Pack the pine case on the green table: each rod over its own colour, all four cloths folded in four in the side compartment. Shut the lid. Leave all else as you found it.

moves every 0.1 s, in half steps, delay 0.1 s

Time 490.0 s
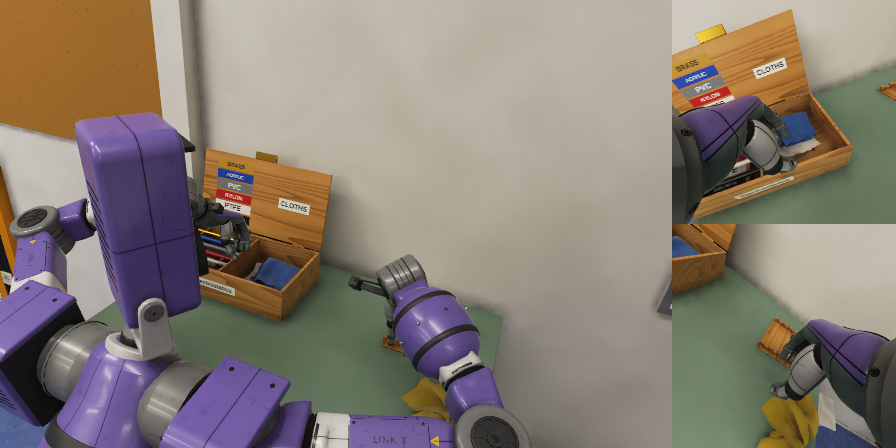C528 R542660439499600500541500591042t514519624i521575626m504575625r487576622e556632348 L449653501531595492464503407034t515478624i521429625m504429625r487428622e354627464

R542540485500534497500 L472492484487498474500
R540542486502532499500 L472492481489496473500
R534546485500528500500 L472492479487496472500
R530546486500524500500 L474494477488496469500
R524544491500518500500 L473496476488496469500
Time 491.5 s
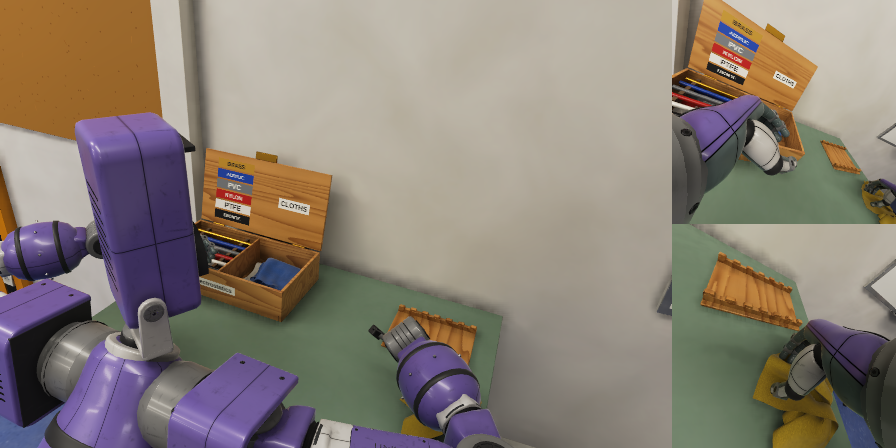C528 R559692432500600500579500562042t514519624i521575626m504575625r487576622e555640342 L433647484588543479476500403034t515478624i521429625m504429625r487428622e321636431

hold
hold
R500502500
R500506500
R500508500
R500508500
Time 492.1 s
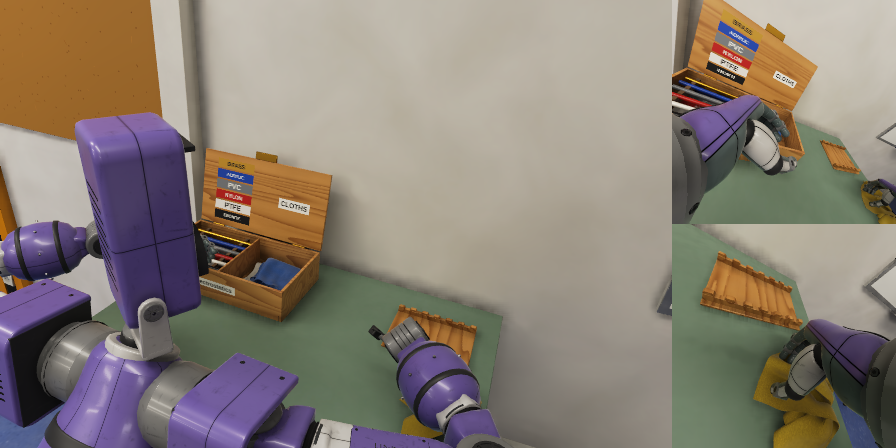C528 R559692432500600500579500562042t515519624i521575626m504575625r487576622e555640342 L433647484588543479476500403034t515478624i521429625m504429625r487428622e321636432

R499508498
R499508498
R500508500
R500508500
R500510500t501500500
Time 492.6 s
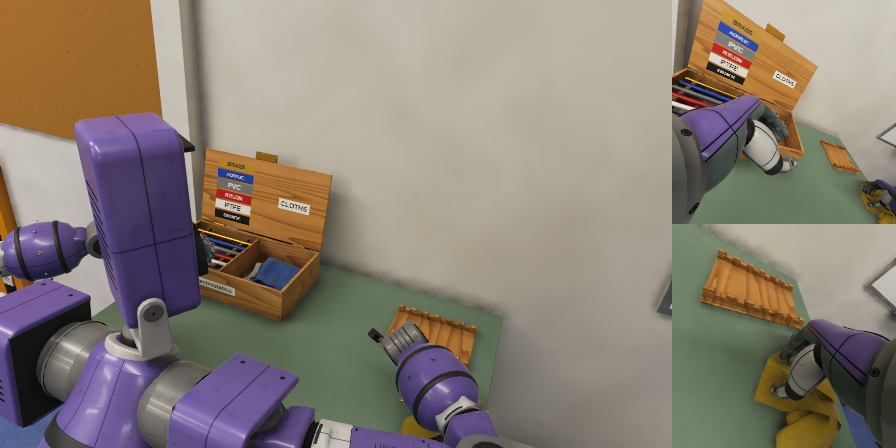C528 R559694432500600501579499562042t514518624i521575626m504575625r487576622e555640342 L433647484588543479476500403034t515478624i521429625m504429625r487428622e321636432

hold
R499508498
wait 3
R500508500
Rt502500501
Ri500500499
hold
Rt501503500i500497500m500498500r500496500
Rt501505500i500496501m500495500r500494500
R500506500
Rt501506500i500495500m500495500r500494500
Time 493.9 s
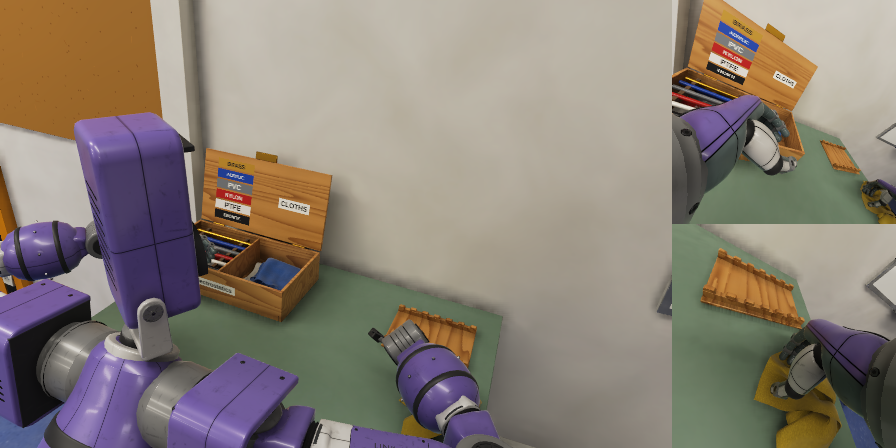C528 R559694432500600500579500562038t515520625i521573626m504572625r487571622e555640343 L433647484588543479476500403034t515478624i521429625m504429625r487428622e321636432

Rt500506500i500494500m500495500r500494500
R499508498i500494500m500495500r500494500
Rt500506500i500494500m500495500r500494500
Rt500506499i500494499m500495500r500494500
Rt500507499i500494499m500495500r500494500
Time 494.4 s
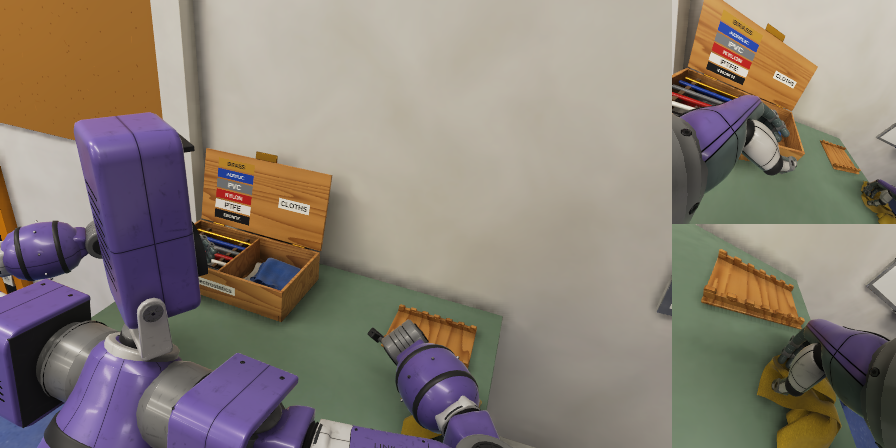C528 R559694432500600500579500562025t514525625i521565626m504565625r487562622e555640343 L433647484588543479476500403034t515478624i521429625m504429625r487428622e321636432

Rt501507500i500495500m500495500r500494500
Ri500496500m500495500r500494500
Rt501505500i500496500m500495500r500494499
Rt501507499i500495500m500495500r500494499
R503508500t500508499i500496500m500495500r500494500
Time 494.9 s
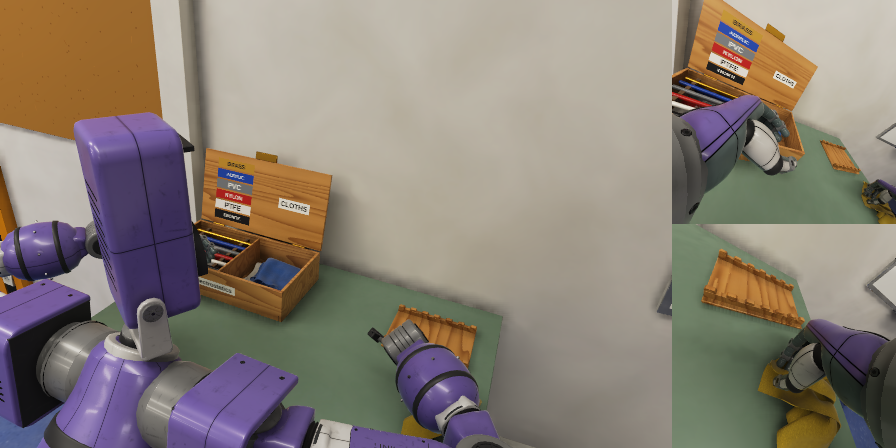C528 R559694432500600500579500562012t515530625i521558625m504557625r487553622e555640343 L433647484588543479476500403034t515478624i521429625m504429625r487428622e321636432

Ri500495500m500495500r500495500
Rt500506500i500495500m500495500
Rt500502500i500494500m500495500
Ri500494499m500494500
Rt500504499i500496499m500499499
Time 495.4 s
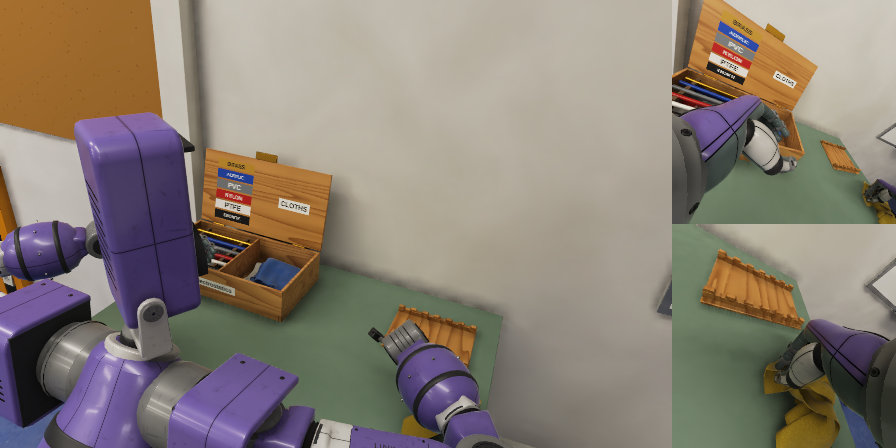C528 R559694432500600500579500562001t515536625i521552626m504551626r487548622e555640343 L433647484588543479476500403034t515478624i521429625m504429625r487428622e321636432

Rt501509498i500496499m500498499
Rt501514496i499494498m501498498
Rt501515495i499493497m501496498
hold
hold
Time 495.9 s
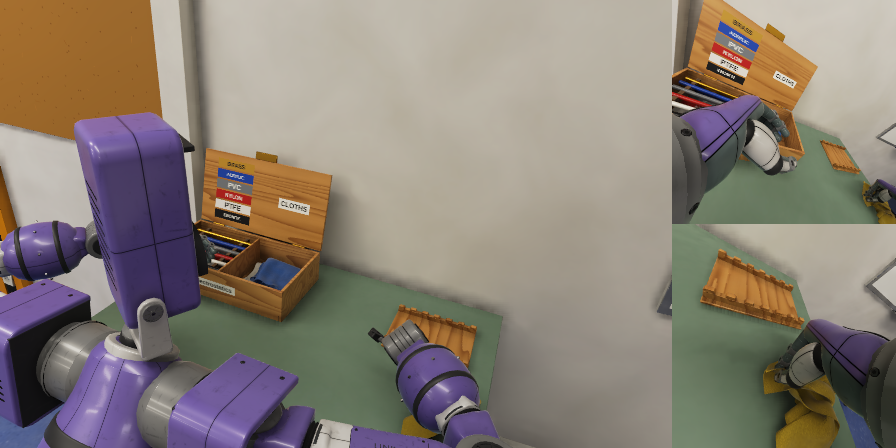C528 R559694432500600500579500562000t515537625i521551626m504550626r487548622e555640343 L433647484588543479476500403034t515478624i521429625m504429625r487428622e321636432

Rt501514496
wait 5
R500502500
R500498500
R500492500
R500484500
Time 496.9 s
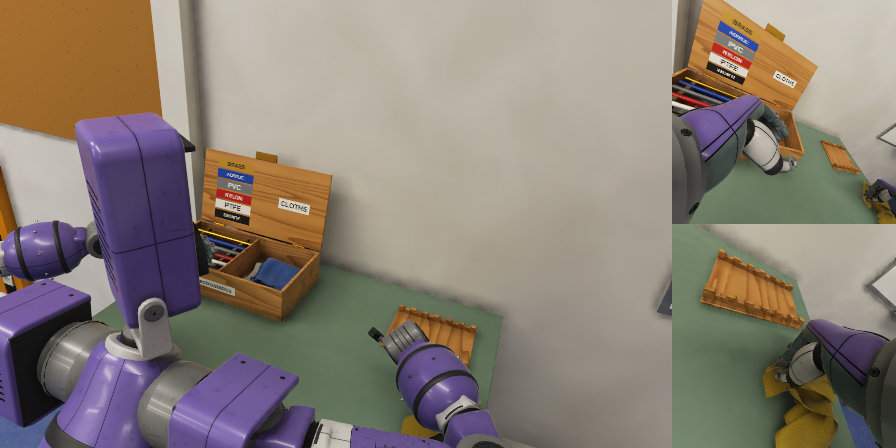C528 R559693432500600500579500562000t515538625i521552626m504550626r487548622e555640343 L433648484588543478476500403034t515478624i521429625m504429625r487428622e321636432

R502480499
R500480500
R500480500
R498480501
R497474500500498500500
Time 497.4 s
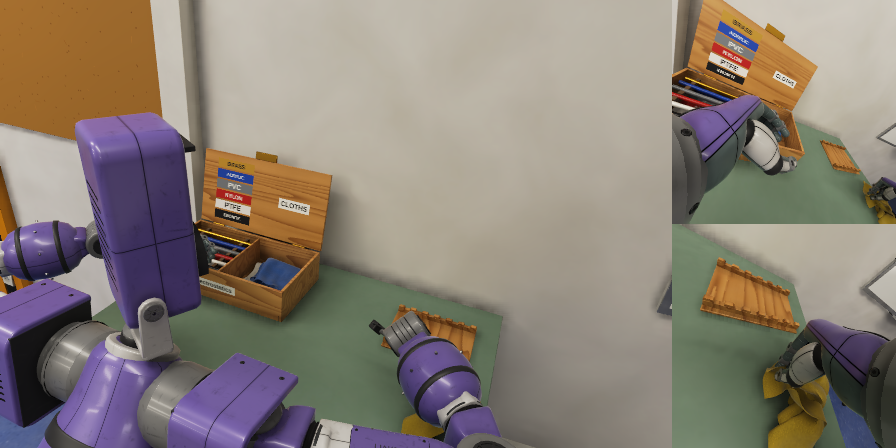C528 R559688432500600500579500562000t515539625i521552626m504550626r487548622e555639342 L433647484588543478476500403034t515478624i521429625m504429625r487428622e321636432

R494468499500496500500
R492462499498496501500
R487460500500494500500
R487460500500494500500
R489458499500494500500
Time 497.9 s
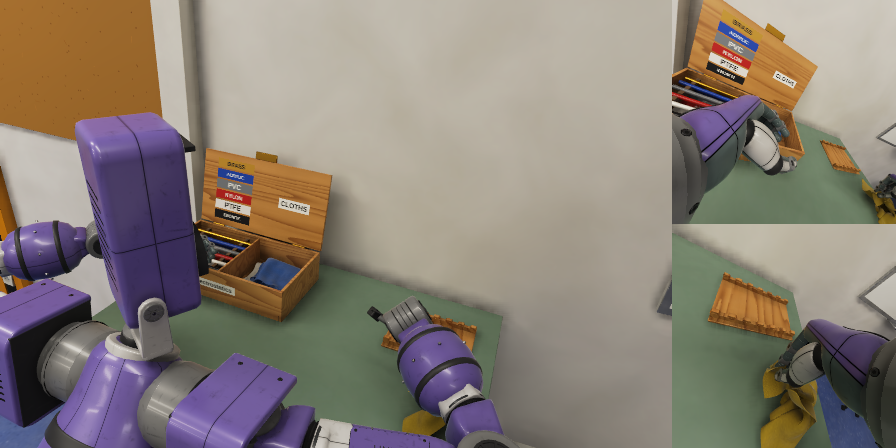C528 R557679432500600500576500565000t515539625i521552626m504550626r487548622e555638342 L433647484588543478476500403034t515478624i521429625m504429625r487428622e321636432

R489460499
R487460500500494500500
R490468500
R493478501
R496488501498498501500
